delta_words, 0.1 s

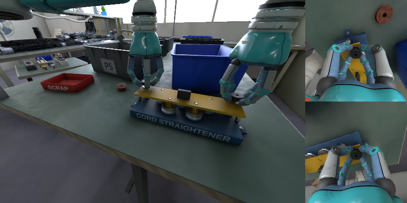R 195 129 227, -1 100 0, 9 0 -100, 25, tips 0 -19 124, 19 0 124, 0 19 124, -20 0 124. L -18 130 313, 1 100 -1, -12 1 99, 25, tips 0 19 123, 20 0 123, 0 -20 123, -18 0 124. Base. Head 22 32. Camera 211, 0 54 84, 100 0 0

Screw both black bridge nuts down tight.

R right 0 cw 14 close 17t500514492i478500488m500480489r522500488 L left 1 down 1 cw 14 close 15t500496498i493500497m500508496r508500496 B500500500
